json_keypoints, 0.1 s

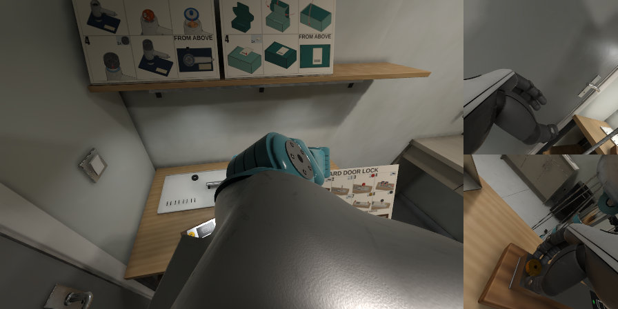R 61 -473 912, 0 0 -100, -46 89 0, 30, tips 15 25 124, 24 70 125, 7 69 125. L 117 267 950, 34 -92 -18, -94 -35 -1, 38, tips 15 -20 124, 21 -74 125, 4 -74 125. Base. Head -76 40. Camera 44 -82 1557, 19 -74 -65, -97 -25 0
{"right": {"points": [60.9, -473.7, 1032.0, 72.3, -495.4, 911.9, 49.4, -451.2, 912.1], "thumb": [15.0, 24.5, 124.4], "index": [24.2, 69.6, 125.2], "middle": [6.5, 68.9, 124.8]}, "left": {"points": [76.3, 377.7, 971.3, 89.8, 256.8, 949.9, 144.6, 277.0, 950.2], "thumb": [15.5, -20.2, 124.0], "index": [20.7, -73.5, 125.2], "middle": [4.0, -73.5, 125.2]}, "base": [0.0, 0.0, 0.000], "head": [-1.321, 0.707]}

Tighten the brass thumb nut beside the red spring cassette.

{"right": {"points": [59.6, -472.0, 1032.0, 80.0, -485.6, 911.9, 38.7, -457.7, 912.1], "thumb": [15.2, 24.4, 123.6], "index": [24.2, 69.7, 125.2], "middle": [6.8, 68.7, 124.8]}, "left": {"points": [76.1, 377.9, 971.2, 89.6, 257.0, 949.9, 144.6, 277.2, 950.2], "thumb": [15.5, -19.5, 124.2], "index": [20.7, -73.7, 125.3], "middle": [3.9, -73.8, 125.2]}, "base": [0.0, -0.1, 0.000]}
